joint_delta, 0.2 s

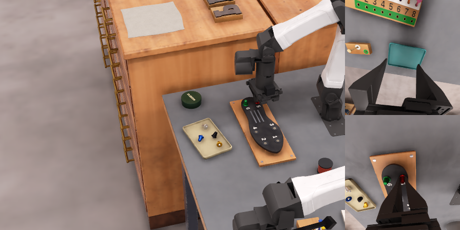R joints -9 -9 129 59 90 -107, 287 -378 830, 1 0 -100, -99 -15 -1, 12. L joints 0 24 78 77 88 2, 396 295 889, 1 -4 -100, -4 100 -4, 75. Camera 725 1032 2048, -8 -75 -66, -99 16 -6

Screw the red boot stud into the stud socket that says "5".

R506540466497502731490
